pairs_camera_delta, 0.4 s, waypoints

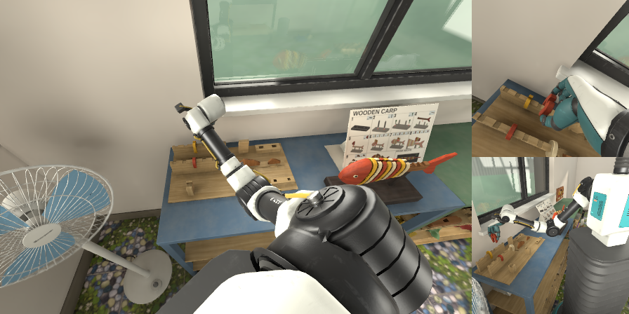R -148 -111 802, -23 64 73, -13 -76 63, 26, tips 15 17 124, 15 72 125, 6 45 63, -10 43 56, -22 42 51. Base. Head -43 49. Camera 740, 0 -65 -76

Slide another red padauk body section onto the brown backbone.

position x=+37 y=-57 z=-58 rotation rx=-1.4 ry=-4.1 rz=-4.6 grip=-15 thumb thumb_x=+1 thumb_y=+11 thumb_z=-1 index index_x=+1 index_y=-12 index_z=-2 middle middle_x=+0 middle_y=+0 middle_z=+0 ring ring_x=+0 ring_y=+1 ring_z=+0 little little_x=+0 little_y=+0 little_z=+0 | base forward=+0 left=+0 turn_left=+0.0
